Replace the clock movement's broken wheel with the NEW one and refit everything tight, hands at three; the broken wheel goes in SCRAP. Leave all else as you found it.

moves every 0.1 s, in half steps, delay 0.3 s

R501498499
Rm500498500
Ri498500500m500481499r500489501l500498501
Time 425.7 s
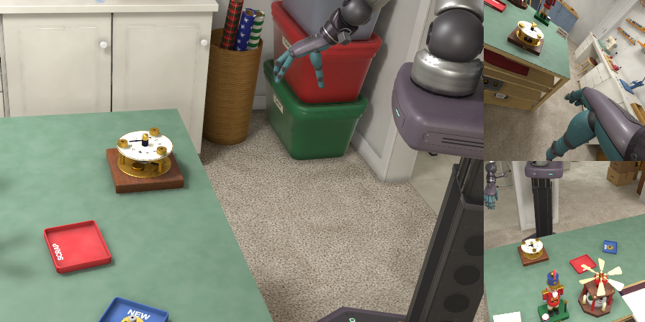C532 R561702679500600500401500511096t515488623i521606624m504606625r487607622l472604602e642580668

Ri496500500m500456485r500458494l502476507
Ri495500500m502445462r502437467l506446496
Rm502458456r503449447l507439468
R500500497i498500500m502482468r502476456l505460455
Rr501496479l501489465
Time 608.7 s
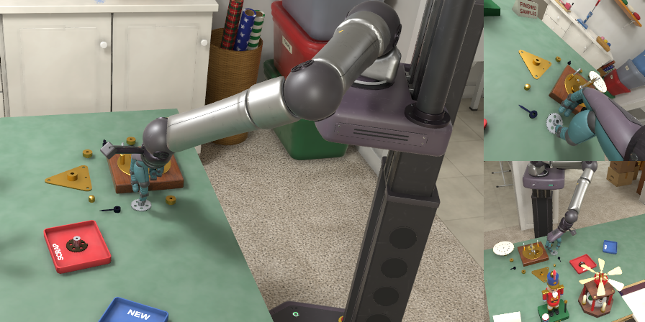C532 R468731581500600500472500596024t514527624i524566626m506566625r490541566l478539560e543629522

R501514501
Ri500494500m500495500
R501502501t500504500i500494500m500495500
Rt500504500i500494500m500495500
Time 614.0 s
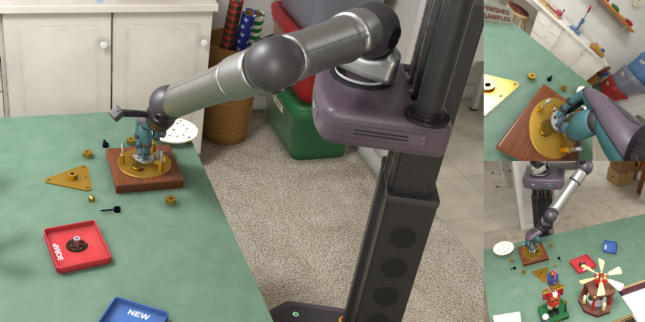C532 R466726614497600505472494596003t515537623i524554625m506556625r489542556l478542551e526624533

Rt501500500i500499500m500499500
Rt500498500i500502500m500502500
Rt500496500i500504500m500504500
Rt500492500i500511500m500509500r500499502l500499501
Rt500491500i500512499m500509500r501497503l501497503
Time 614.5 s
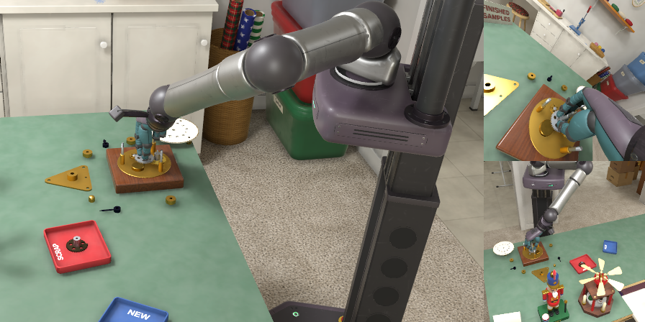C532 R466726614497600505473494596006t515535624i524555626m506557625r489542556l478542551e526624533

Rt500490501i500507500m500505500r500498506l500499504
Rt500492501r500499504l501499503
R501488501t500497501m501500500r500500503l500501504
R501468501t500503500r500500502l501499504
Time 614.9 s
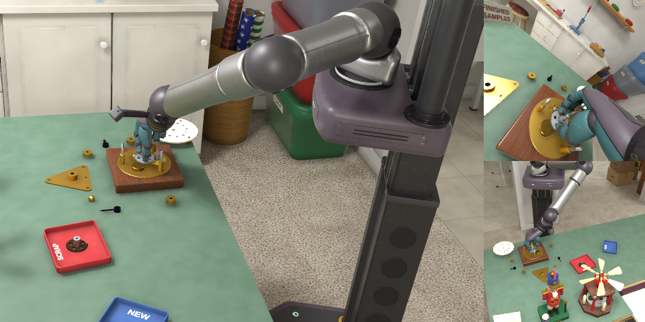C532 R466726614497600505473494596024t515527624i524566625m506566625r490540559l478539553e526624533

R496440502500496500500r500500502l501499504
R486412498500488500500t500504500r500500502
R463408490500472500500r500500502
R434428479497448497500r500500502
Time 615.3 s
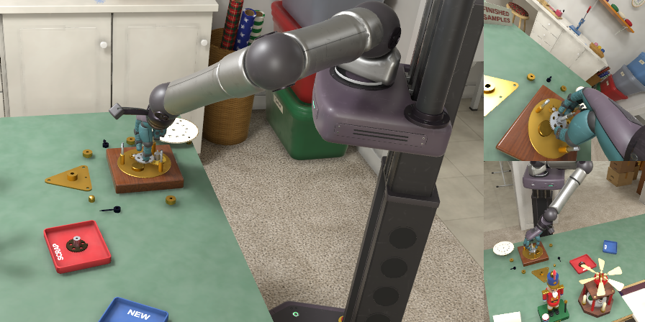C532 R466723614497600505473494596026t515525624i524566626m507566625r490540563l479539558e526622533

R411468475497430497500t500496500i500504500m500504500
R397510472496422496500
R394542469497420497500i500503500
R397562469497424497500
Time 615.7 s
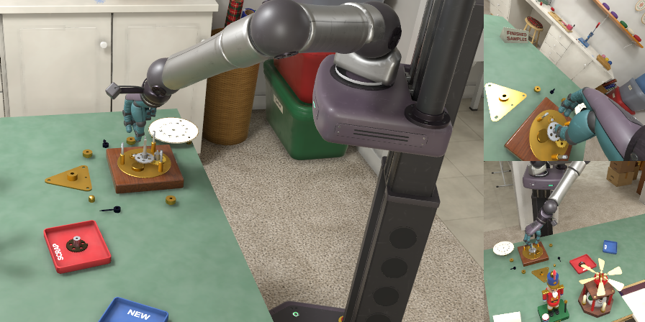C532 R459710612497600504454495589023t515528624i524566626m507566625r490540565l479539559e527608536

R403572469497426497500
R409576472497430497500
R421572476496440499500
R439560481497454500500
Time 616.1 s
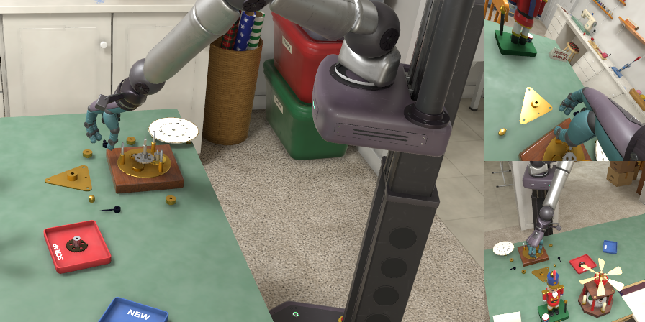C532 R439718606499600501416499554031t515524624i524570626m507570625r490540566l479539559e510597563

R461542488497470500500
R481522494499484501500
hold
hold
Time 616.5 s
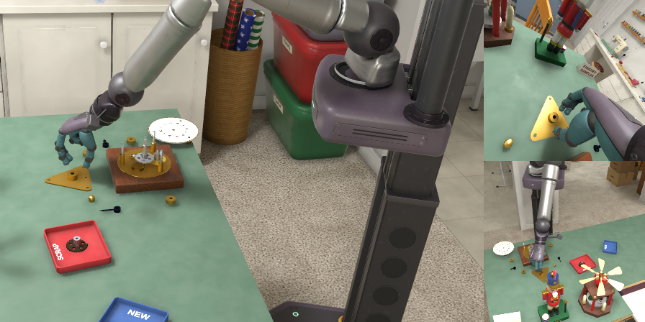C532 R427728602500600501404500529031t515524624i524570626m507570625r490540566l479539559e501602581

hold
hold
hold
R503500500
R504500501
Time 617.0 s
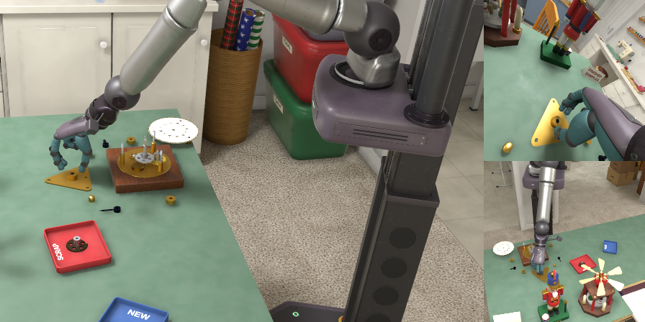C532 R426730602500600500403500524031t515524624i524570626m507570625r490540566l479539559e500604586

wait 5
R501510501
R503522500500502500500
R503526500
R503522500t500506500i500494500m500495500
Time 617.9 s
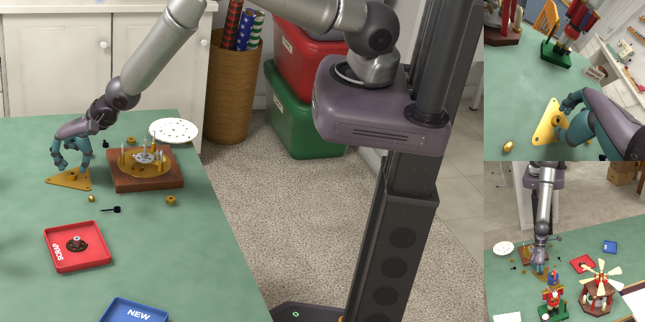C532 R426730602500600500403500524031t515524624i524570626m507570625r490540566l479539559e500604586

R503512503
R503508503t500506500i500494500m500495500
Rt500505500i500494500m500495500
Rt500504500i500494500m500495500
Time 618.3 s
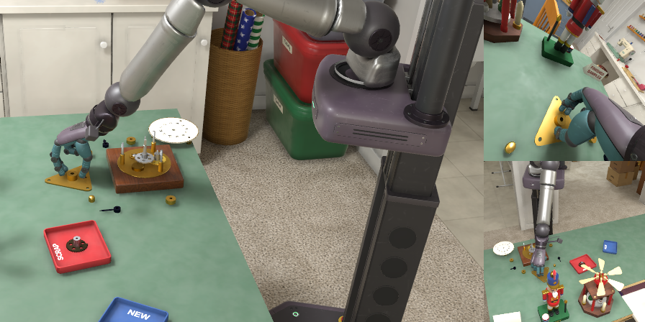C532 R426734601500600500403500525029t515525624i524569626m507569625r490540566l479539559e499608585

R501498501t500500499i500498500m500499500
Rt501511497i499495498m499495498r500501499l500500499
Rt502522492i498490496m499491495r500500497l500500498
R501496501t503529489i497486495m499487494l501500497
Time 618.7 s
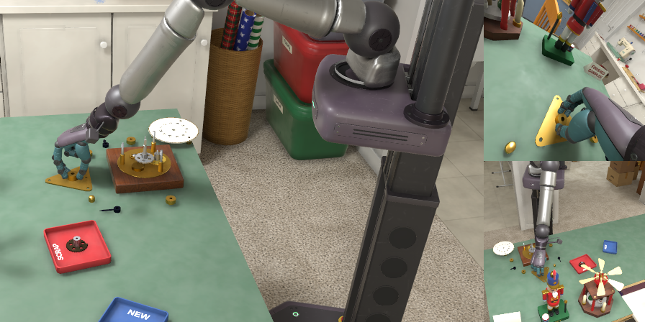C532 R426735602500600500403500525018t515530625i524562626m507564626r490540566l479539559e498609585

R503482503t503527489r500500497
R503462503i497486495m500487495r500500497l501501497
R509432505m500487494
R517408508m500486494r500500497l500500498
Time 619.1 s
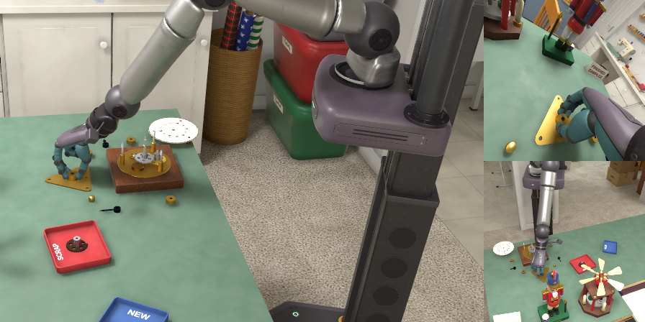C532 R426735601500600500403500525014t515533624i524561625m506563625r490540563l479539557e499608585

R534392513r500501497l500500498
R553392517
R574406523
R591424528r500501498l500501498
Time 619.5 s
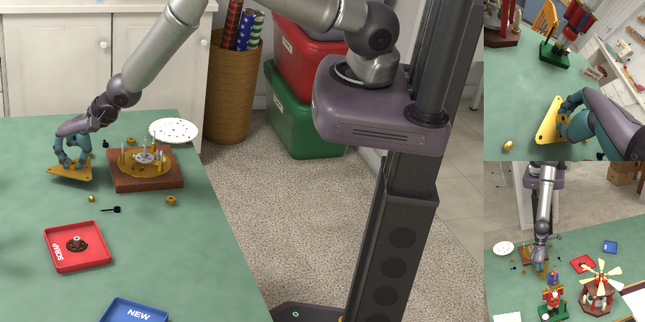C532 R428724602500600500403500525014t515533624i524561626m506563625r490540560l479539554e503596586

R604446535
R613466537499498499500
R617486539t502525490r499501499l500501499
R614502539
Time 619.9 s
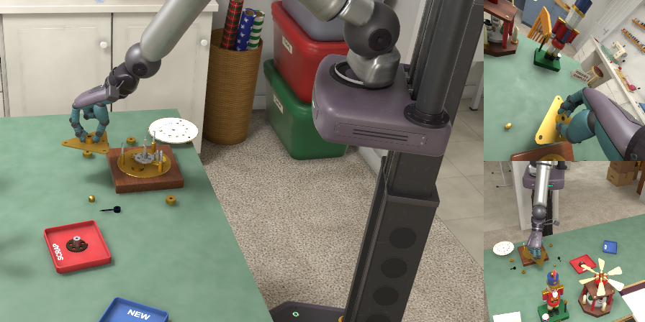C532 R440709606499600500403499525014t515533624i524561626m506563625r490541557l479540552e512579590

R597512531
R571516523
R541510511
R520506508
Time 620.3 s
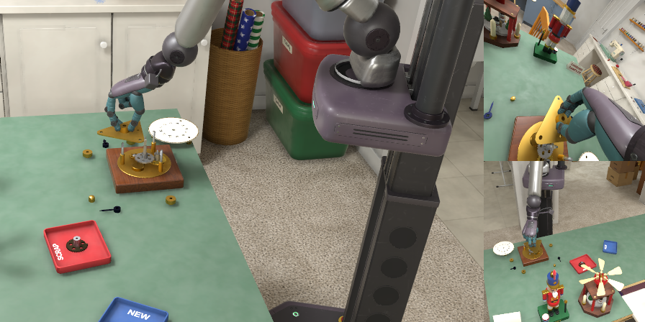C532 R457706612500600500403500524014t515533624i524561626m506563625r490542556l478541551e516573597

hold
hold
hold
hold
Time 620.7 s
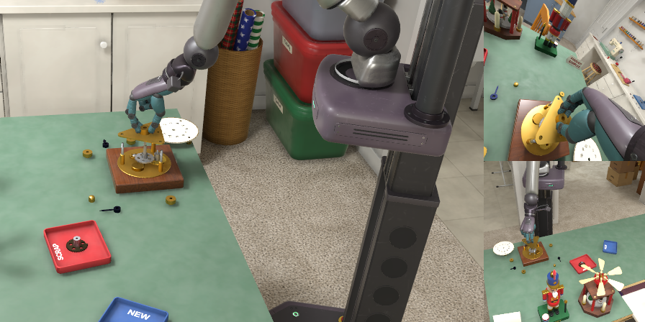C532 R466708615500600500403500524014t515533624i524561626m506563625r490542556l478541551e516572601

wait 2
R503504500502492504500
R504512498502488507500
R504516498502488507500
R504516498
R503514500
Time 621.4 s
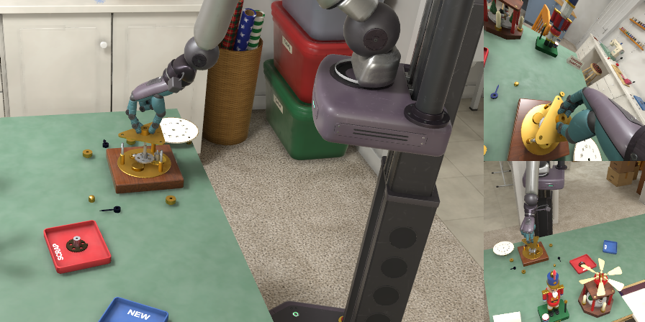C532 R467709615499600500402499522014t515533624i524561626m506563625r490542556l478541551e516572602

R503512500
R501512501
R501512501
R501508501
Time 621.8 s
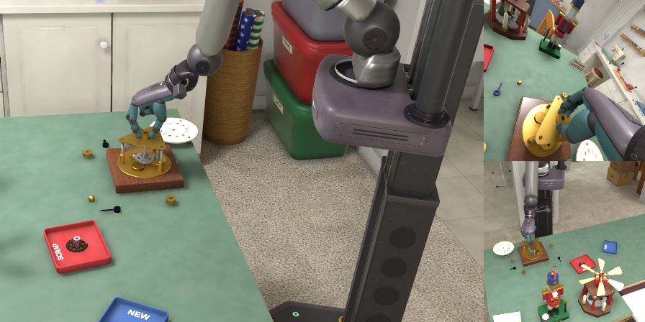C532 R467712614497600501402497518014t515533624i524561626m506563625r490542556l478541551e514575604

hold
hold
hold
R503510500
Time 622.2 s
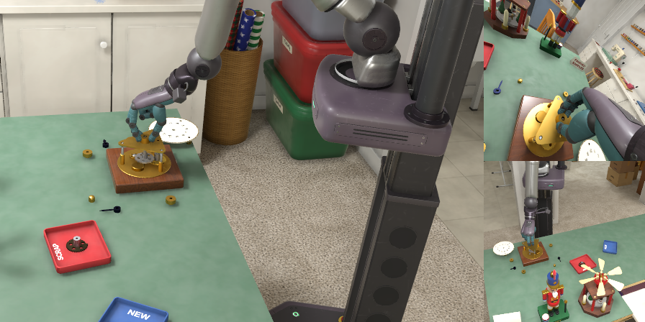C532 R467714614497600501402497518014t515533624i524561626m506563625r490542556l478541551e512577604

R503520500
R503530500
R501530501
R501526501
R501518501
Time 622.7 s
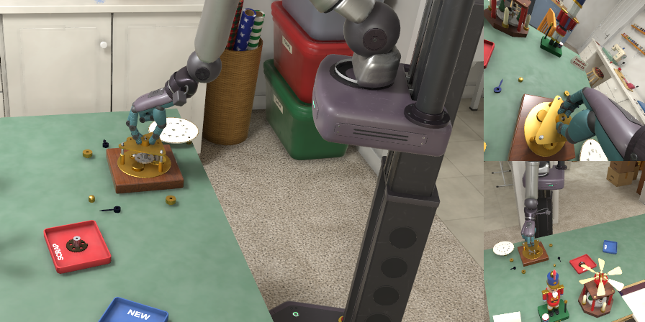C532 R467716614497600501402497518014t515533624i524561626m506563625r490542556l478541551e511579604

hold
hold
hold
Rt501519494i498488496m500489495r500501500
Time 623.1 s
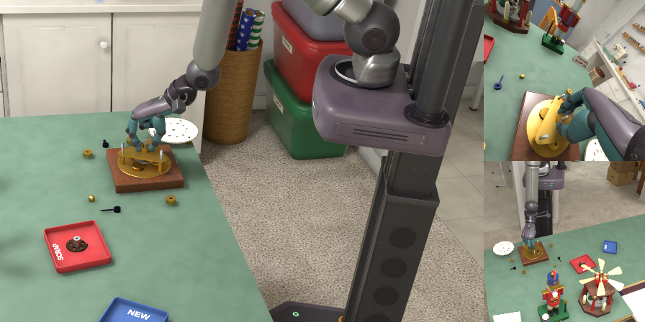C532 R467721614497600501402497518014t515533624i524561626m506563625r490542556l478541551e508583604

Rt500506499i499496499m500496499
Rt500499500i500501500m500501500r500499500
Rt500497500i500504500m500503500r500499500
Rt500496500i500505500m500505500
Rt500493500i499509500m500508500r500499504l500500503
Ri500507500l500499503
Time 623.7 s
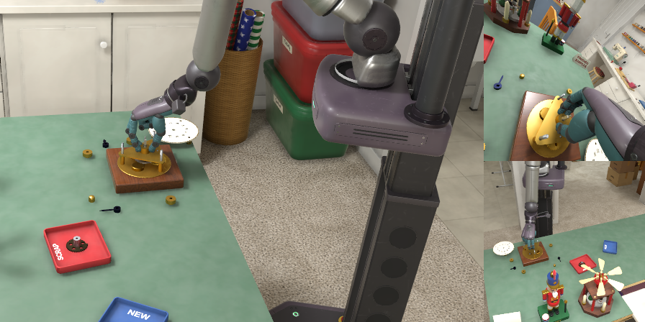C532 R467721614497600501402497518017t515531624i524562626m506564626r490542556l478541551e508584604

Ri500503500m500502500r500499507l501498506
Rl500499503
Rr500500504l500500503
R501496501r500500502l500500502
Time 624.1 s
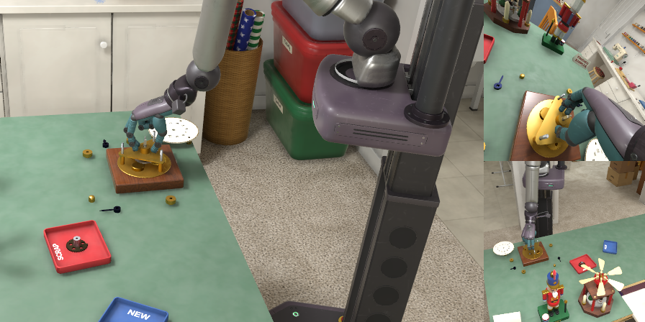C532 R467721614497600501402497518032t515524624i524571626m506572626r490541560l478541554e508584604

R503478503r500500502
R506454505496504502500t500505500i500493500m501495500l501499502
R516426521482518505500r500500501
R530412539465536508500m500494499
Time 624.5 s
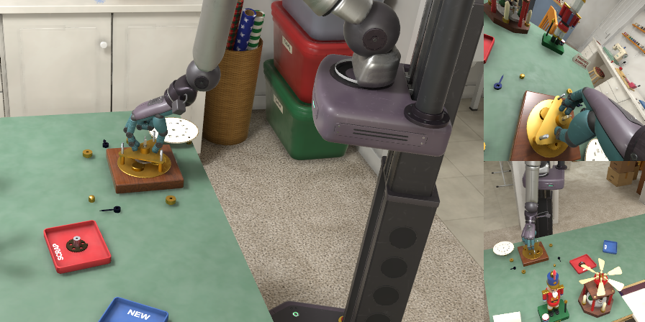C532 R467721614497600501402497518031t515524624i524570626m506570625r490540564l478540557e508584604

R542422561447554513500t500504500i500497499m500495499
R550446572434566515500t500504499i499496499m500497499
R556474577425574515500t502516495i499491497m500493497r500500498l500501499
R558492579421576514500t501505499i499497500m500498500r500500499l500501500
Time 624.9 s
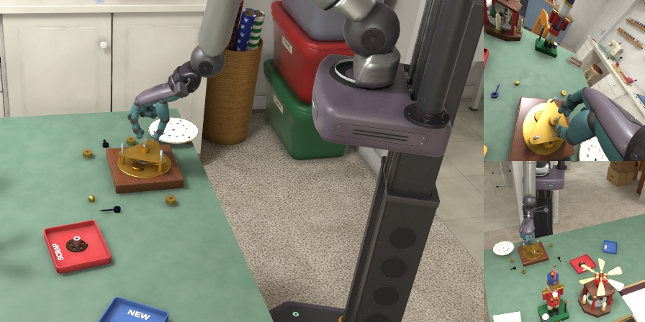C532 R468711616494600493404496527021t515528624i524563626m507566625r490540566l479539559e515575611

R558508579418576514500t501513496i499494498m499494498r500500498l500500498
R559518577418574511500t499497501i500503500m500501501r500500501l500500501
R560526576417574510500t499492503i501505501m500503502
R562530574417572507500i501507502
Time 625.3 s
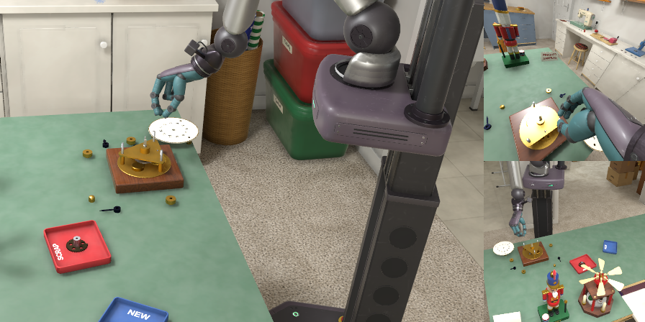C532 R478704629473585456427511567005t516538622i523557624m506560624r490540565l478540559e535574648

R562538572415572506500r500500501
R560544570415572503500m500501500
R559550569414570501500
R559554566415570500500
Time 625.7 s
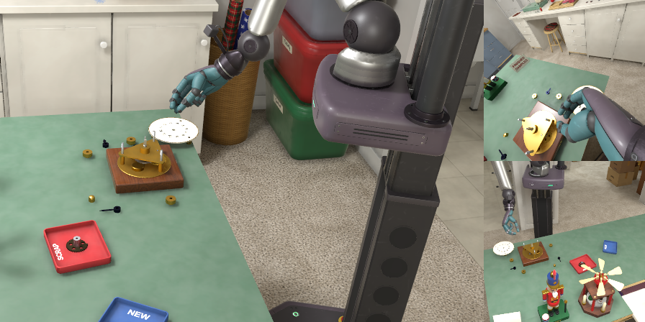C532 R485707639448560439454541579013t515533624i523561625m506561625r490540566l478539559e553585669

R559562566414568499500
R557570562414566496500
R554582559416562493500
R548588551423556491500
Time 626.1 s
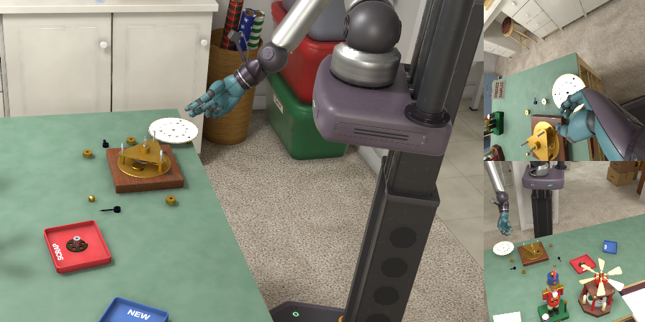C532 R494714652422528444484578561016t515531625i524562625m506562625r490540566l478540559e589610685

R534584537443542493500
R521572522463526496500
R509546508
hold
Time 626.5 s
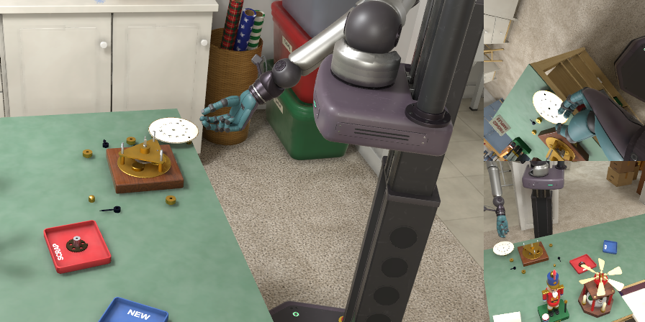C532 R504728664405508471504599513016t515531625i524562625m506562625r490540566l478540559e620642678

hold
hold
hold
hold
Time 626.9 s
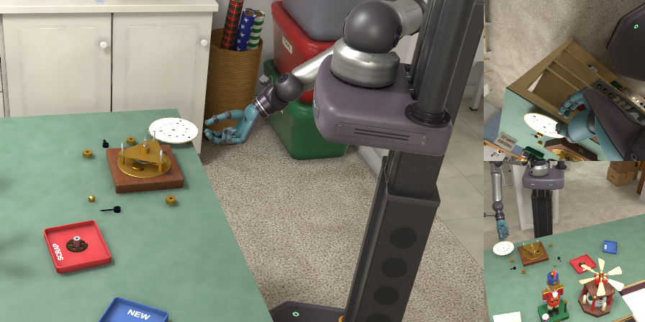C532 R505736666403506478506600501016t515531625i524562625m506562625r490540566l478540559e622648676

hold
R499500499
R497500497
hold
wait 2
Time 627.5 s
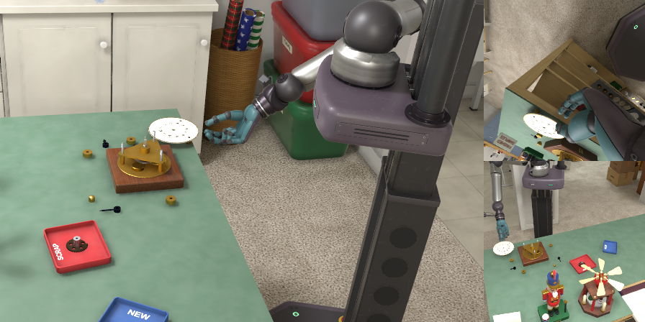C532 R505736666403506478506600501016t515531625i524562625m506562625r490540566l478540559e621648676

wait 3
R487498496500502500500
R474500492
R461500488
R459500489
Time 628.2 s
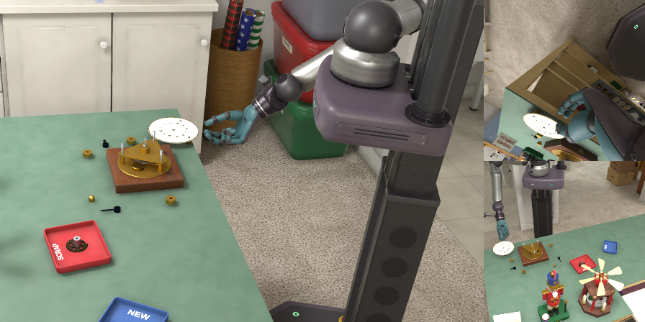C532 R505736666403506478506600501016t515531625i524562625m506562625r490540566l478540559e621648676

R464500491
R473500494t500507500i500495500m500495500
R484500496
R491498495t500507500i500495500m500495500
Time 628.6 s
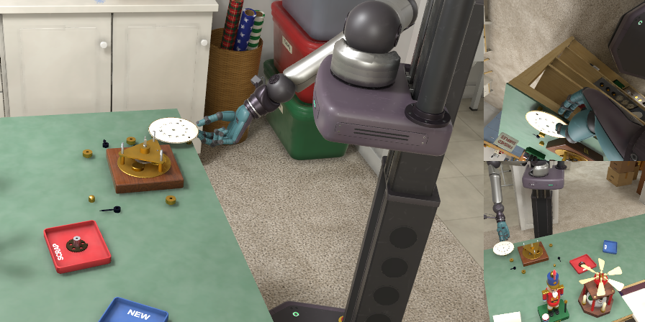C532 R498736665403506478506600501016t515531625i524562625m506562625r490540566l478540559e614648679

Rt500506500i500495500m500495500
Rt500506500i500495500m500495500
Ri500495500m500495500
Rt501510496i499496498m500496498
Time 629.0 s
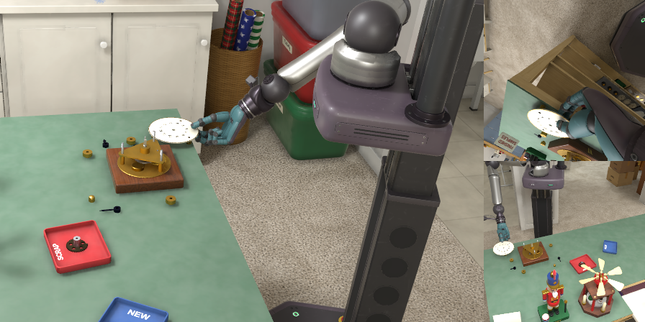C532 R496736664403506479506600501003t515539625i524557626m506556625r490540566l478540559e611648680

Rt503527487i497488494m499489493r500500497l501500498
R500496500t506542474i495481489m498481487
R499482499t507544471i495478488m498479486r500500497l501500497
R498460496m498478486r500500497
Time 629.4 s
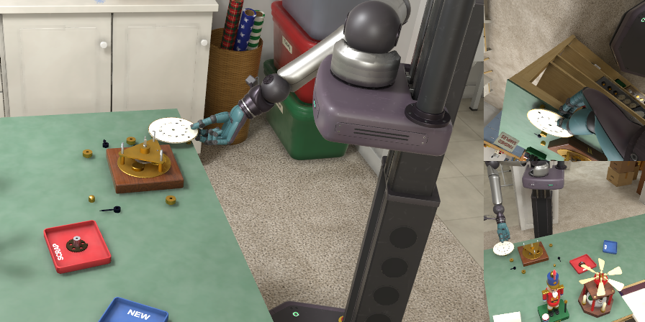C532 R496736664403506479506600501000t515541625i524554626m507554626r490540566l478540559e611648680

R495428487r500500497l501500498
R494404475i495478488r500500497l500500498
R486392451r500500497l500500498
R478396430500502500500
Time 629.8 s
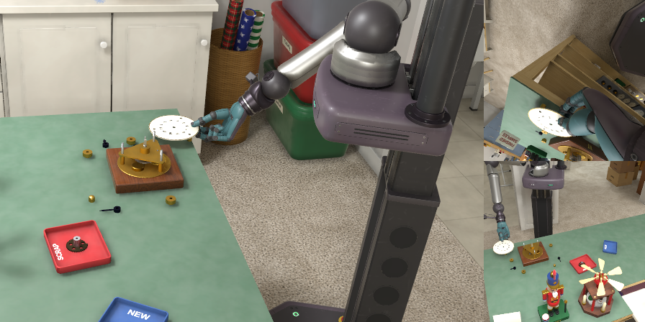C532 R496730664402506479506600501000t515544624i523554625m506554625r490540562l479540556e611642682

R470414406r500501497l500501498e421404517
R465432391e399424515
R462454380499502501500e382454512
R461470375r500501499l500501498
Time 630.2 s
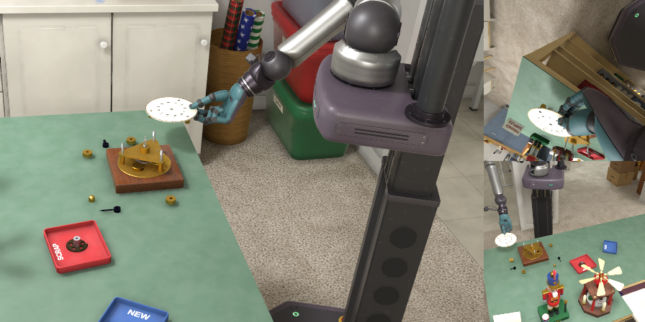C532 R492713654402507479507600501000t515543624i524554625m506554625r490540559l479540554e602623685

R462486374
R464498378501502501500
R468510396r499501499
R478516421
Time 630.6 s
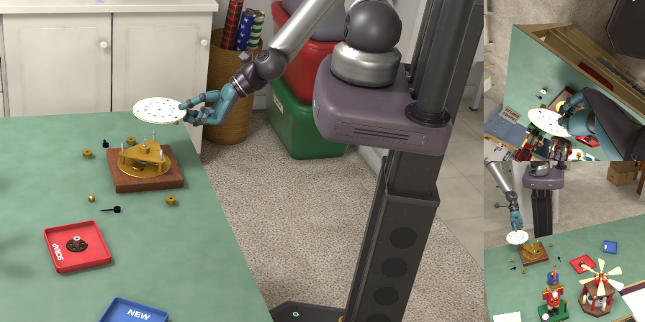C532 R486707636402506480506600501000t515543624i524554625m506554625r490541557l478541552e586617686

R487512455
R495506479
hold
hold
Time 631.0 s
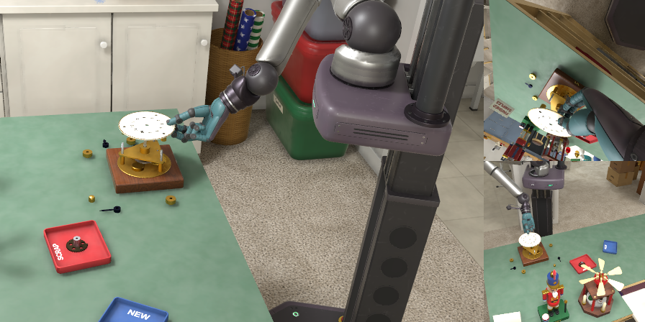C532 R481709618402506481506600501000t515543624i524554625m506554625r490542556l478542551e564624685

hold
hold
R503498500
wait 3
R501510499
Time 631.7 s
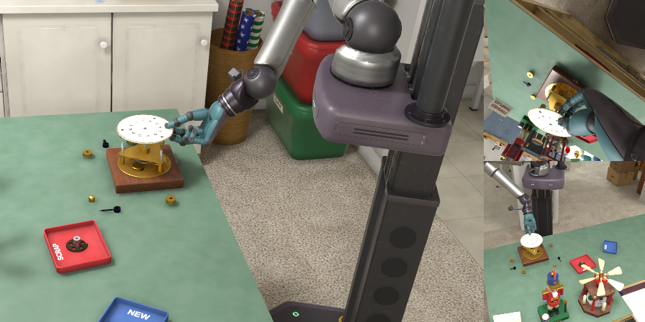C532 R480709617402506481506600501000t515543624i524554625m506554625r490542556l478542551e563625685

R500520500500500503500
R500526500
R503522500
R503518500
R501516499
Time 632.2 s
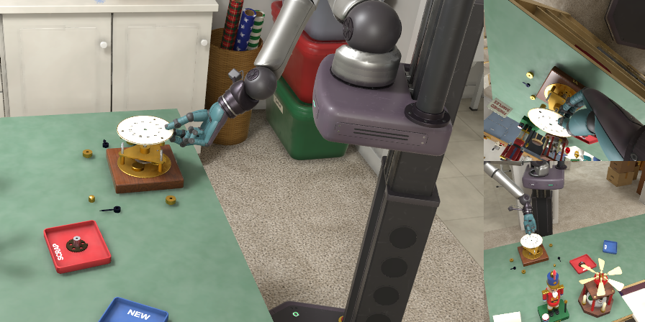C532 R480711617402505481505600501000t515543624i524554625m506554625r490542556l478542551e563629685

R501510499
hold
hold
hold
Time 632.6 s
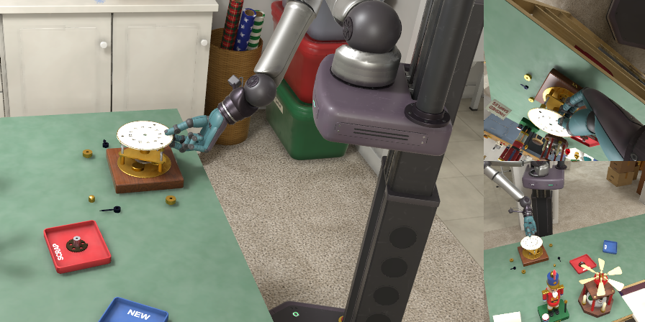C532 R480714618402505481505600501000t515543624i524554625m506554625r490542556l478542551e564631686

Rt506542472r500501500
hold
hold
hold
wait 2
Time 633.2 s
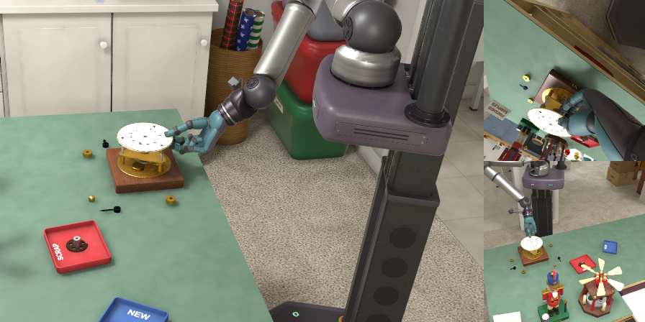C532 R480715618402505481505600501000t515544624i524554625m506554625r490543556l478542551e564632686

hold
hold
R503498500
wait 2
R503508497
R503516497
R501522499
R500522500500502500500
R501520499
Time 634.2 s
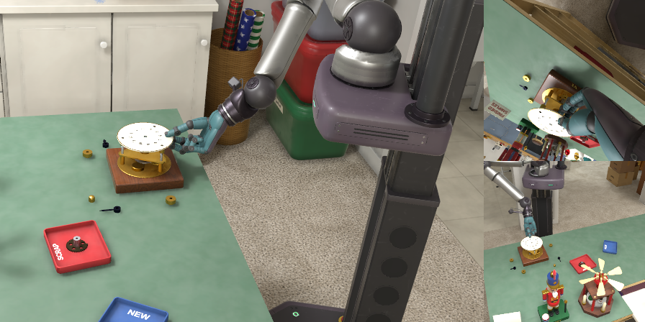C532 R481716617402505481505600501000t515544624i524554625m506554625r490543556l478542551e564633686

R501518499
R501512499e491506497
Re493500499
hold
